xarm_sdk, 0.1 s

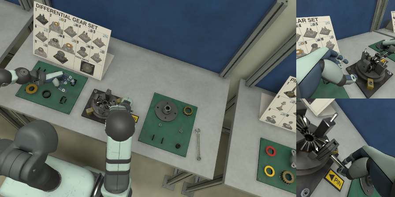R 484 -98 947, 0 2 -100, 100 -1 0, 0, tips 13 30 104, 14 47 105, 5 38 53, -8 36 47. L 455 165 1044, -13 -73 -67, -98 18 0, 22, tips 12 -15 104, 13 -63 105, 5 -37 62, -8 -34 56. Base. Camera 33 -221 2039, 45 2 -89, 31 -94 13
right.set_servo_cartesian([484.0, -98.1, 947.1, -180.0, -1.1, 89.3])
right.set_gripper_position(2)
right.move_thumb(12.9, 30.0, 104.1)
right.move_index(13.7, 47.5, 105.1)
right.move_middle(5.5, 38.2, 52.6)
right.move_ring(-8.4, 35.7, 46.8)
left.set_servo_cartesian([455.4, 164.6, 1043.6, 179.8, -48.2, -100.0])
left.set_gripper_position(235)
left.move_thumb(12.5, -15.1, 104.2)
left.move_index(12.9, -63.5, 105.0)
left.move_middle(5.4, -36.6, 62.4)
left.move_ring(-8.4, -33.7, 55.7)
base.move(0.0, 0.0, 0.0)

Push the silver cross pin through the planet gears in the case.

right.set_servo_cartesian([484.1, -94.2, 947.5, -180.0, -1.1, 89.3])
right.set_gripper_position(0)
right.move_thumb(13.5, 42.0, 100.2)
right.move_index(15.5, 35.8, 100.2)
right.move_middle(5.5, 38.2, 52.5)
right.move_ring(-8.3, 35.7, 46.7)
left.set_servo_cartesian([455.5, 164.4, 1043.6, 179.8, -48.2, -100.0])
left.move_thumb(12.6, -14.9, 104.2)
left.move_index(12.7, -64.3, 105.3)
left.move_middle(5.5, -36.6, 62.8)
left.move_ring(-8.2, -33.7, 56.3)
